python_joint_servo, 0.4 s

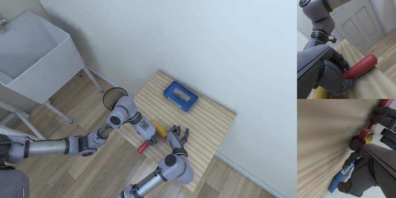R joints 68 -17 36 49 -68 -157, 775 91 40, 81 51 -28, -58 74 -33, 17, tips 15 24 125, 23 70 126, 5 43 74, -11 40 66, -27 38 59. L joints 42 -5 97 40 -106 -38, 603 105 17, 10 -19 -98, -43 87 -22, 16, tips 15 -33 123, 22 -65 125, 5 -64 125, -12 -43 56, -28 -40 50. Torso joints 273. Base. Camera 594 -72 802, 9 44 -89, 94 -34 -7
right.servo_j([1.193, -0.288, 0.621, 0.854, -1.191, -2.742])
right.gripper.move(0.017)
right.move_thumb(0.015, 0.024, 0.125)
right.move_index(0.023, 0.070, 0.126)
right.move_middle(0.005, 0.043, 0.074)
right.move_ring(-0.011, 0.040, 0.066)
right.move_little(-0.027, 0.038, 0.059)
left.servo_j([0.727, -0.083, 1.700, 0.696, -1.848, -0.668])
left.gripper.move(0.016)
left.move_thumb(0.015, -0.033, 0.123)
left.move_index(0.022, -0.065, 0.125)
left.move_middle(0.005, -0.064, 0.125)
left.move_ring(-0.012, -0.043, 0.056)
left.move_little(-0.028, -0.040, 0.050)
torso.move(0.273)
base.move(0.000, 0.000, 0.000)

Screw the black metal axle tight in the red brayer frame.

right.servo_j([1.148, -0.300, 0.730, 0.823, -1.199, -2.545])
right.move_index(0.023, 0.071, 0.126)
left.servo_j([0.713, -0.087, 1.695, 0.689, -1.843, -0.676])
left.gripper.move(0.001)
left.move_thumb(0.020, -0.071, 0.104)
left.move_index(0.020, -0.044, 0.117)
left.move_middle(0.005, -0.044, 0.115)
left.move_ring(-0.012, -0.042, 0.056)
left.move_little(-0.027, -0.040, 0.051)
torso.move(0.272)
